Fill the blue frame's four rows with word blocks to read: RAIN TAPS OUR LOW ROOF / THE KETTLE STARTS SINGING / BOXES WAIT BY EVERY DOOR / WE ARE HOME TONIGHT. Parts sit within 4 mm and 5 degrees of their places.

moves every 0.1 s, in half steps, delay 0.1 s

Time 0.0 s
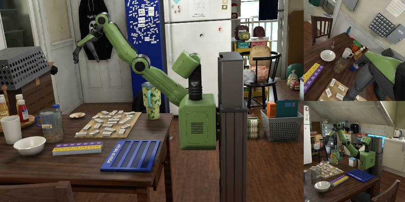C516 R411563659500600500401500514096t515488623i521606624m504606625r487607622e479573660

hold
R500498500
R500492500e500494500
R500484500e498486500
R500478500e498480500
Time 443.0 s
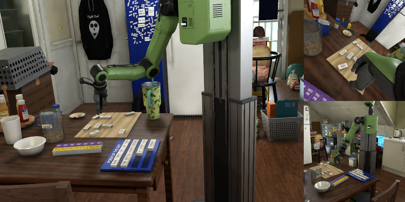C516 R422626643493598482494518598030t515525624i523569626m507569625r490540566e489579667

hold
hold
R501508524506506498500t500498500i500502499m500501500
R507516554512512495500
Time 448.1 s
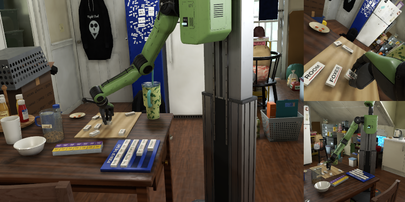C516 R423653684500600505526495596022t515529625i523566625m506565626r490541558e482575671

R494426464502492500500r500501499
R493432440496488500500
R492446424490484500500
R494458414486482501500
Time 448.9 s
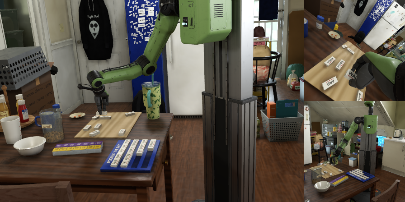C516 R421632661499600496509504600022t515529625i523566625m506565626r490542556e485576671

R499496486496498502500
hold
R500502500
B499500501
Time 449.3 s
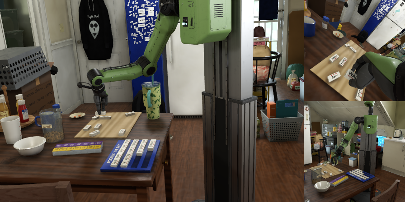C516 R421630657498600493506507600022t515529625i523566625m506565626r490542556e486577670

B493500504
B481500509
R502498502500500500500 B467500516
B455499522
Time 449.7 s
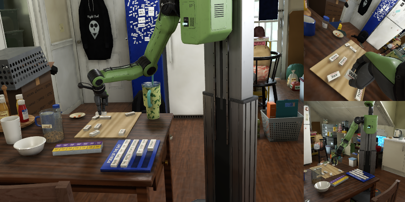C516 R423631657498600493505507600022t515529625i523566625m506565626r490542556e490577672

B445499528
B437498530
B433498531
B433498532
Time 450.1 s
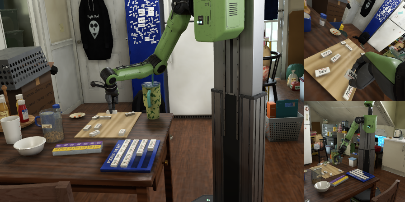C516 R437631660498600493498507600022t515529625i523566625m506565626r490542556e501577678

B436498530
R500500498 B442498527
B450499523
Rt499512496i500495499m500492496r499501499 B462499517
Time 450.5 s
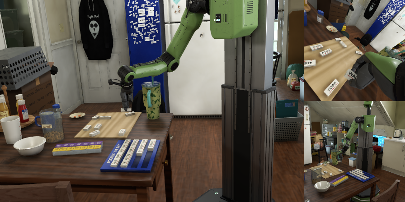C516 R458630666499600493488507599022t515529625i523566625m506565626r490542556e520577691

R496502499 B475499512
R496502497 B488500506
B497500505
B501500512
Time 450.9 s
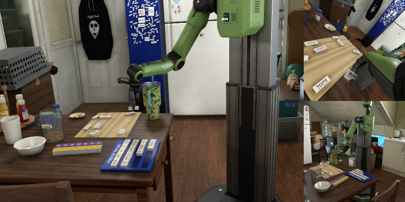C516 R464630669499600493485507599022t515529624i524566625m506565625r489543555e524577694

B501500525
B500500536
R502498498 B499500547
B499500555
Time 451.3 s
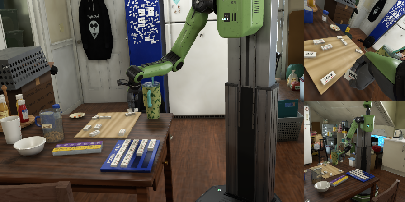C516 R463631660500600493479507598022t514529624i524566625m506565625r489543555e522577689

B499500563
B499500570
B499500576
R501498498500498500500t501513497 B499500580
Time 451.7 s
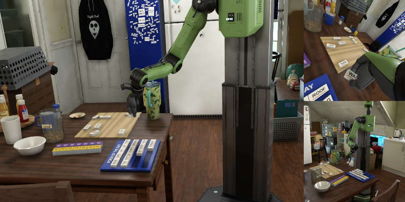C516 R466631635501600493463507593022t514529624i524566625m506565625r489543555e519577674

B499500583
B499500585
B499500586
B499500585
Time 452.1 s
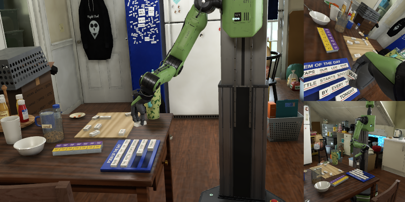C516 R476631603503600493442507581022t515529624i524566625m506564625r489543555e519577654

B499500581
B499500578
B499500573
B499500566
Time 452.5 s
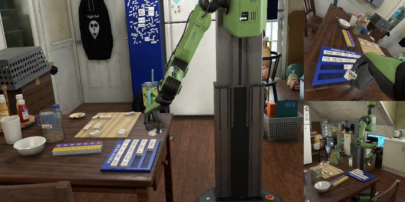C516 R497631571504600494423507563022t515529624i524566625m506564625r489543555e525577629

B499500558
R501500502 B499500549
B500500540
B500500529
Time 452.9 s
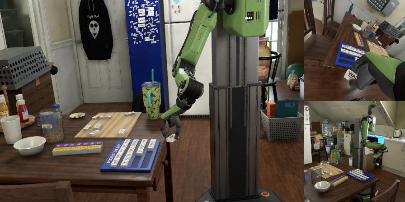C516 R511631556505600495414507551022t515529624i524566625m506564625r489543555e530577620

R498500501 B500500518
hold
R498500501500502500500
hold
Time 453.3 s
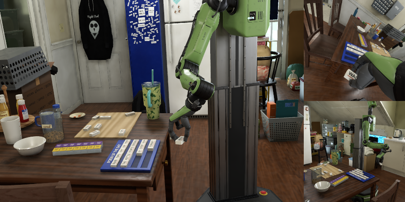C516 R518631551505600495412507546022t515529624i524566625m506564625r489543555e533577616

hold
hold
R479506511500496504500
R455514526502492508500
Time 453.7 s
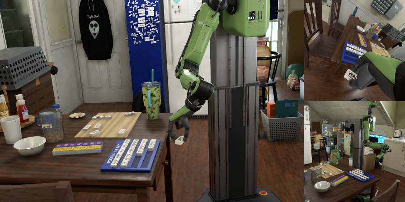C516 R517631551505600495412507547022t515529624i524566625m506564625r489543555e533577615

R429524541502486512500
R417526548503482514500
R408528553506480515500
R407526551506478515500
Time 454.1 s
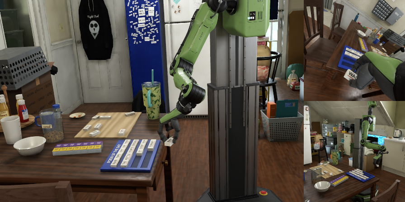C516 R504635558498600497408499539022t515529624i524566625m506564625r489543555e525575623

R407526551506476512500
R409526550506474512500
R410534552507474510500
R415540549507474505500
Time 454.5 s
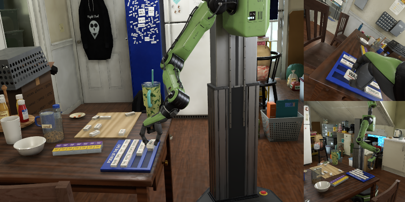C516 R485641569489599500403489523022t515529624i524566625m506564625r489543555e516569632

R436546538507480501500t502513497i499495499
R461546525504488495500
R482538514502494495500
R495528507500498496500
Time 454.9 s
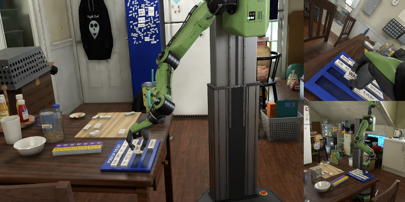C516 R471650577488599503401488508022t516529624i523566625m506564625r489543555e513567636

R501514502
hold
R500500500
hold
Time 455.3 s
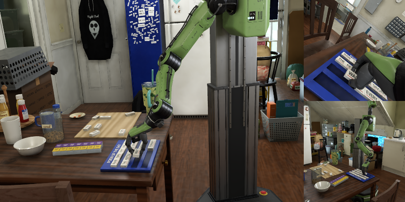C516 R471654577490599503401490507022t516529625i523566625m506564625r489543555e514568635

hold
hold
hold
Rt500513497m500493498
R502498499
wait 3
